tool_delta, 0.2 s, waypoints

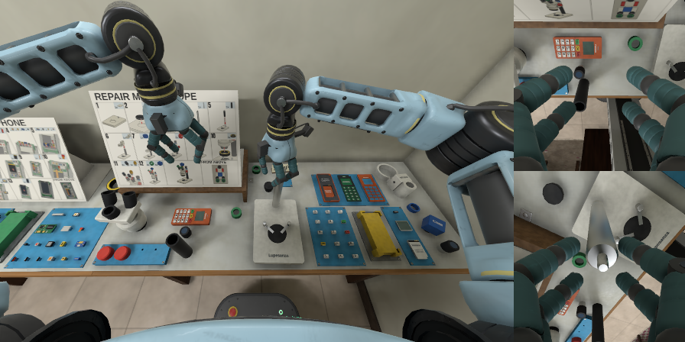R 51 360 292, 1 100 -3, 49 -3 -87, 31, tips 19 -24 131, 19 24 131, -19 24 130, -19 -24 131. L -168 282 292, 0 100 0, 100 0 0, 45, tips 19 31 131, 19 -30 131, -19 -30 131, -19 30 131. Base. Head 0 50. Camera 1370, 0 77 64, 100 0 0

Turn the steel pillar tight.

R502510500500503432501t500500500i500500500m500500500r500500500 L500500500500500500500t500500500i500500500m500500500r500500500 B500500500 E499500
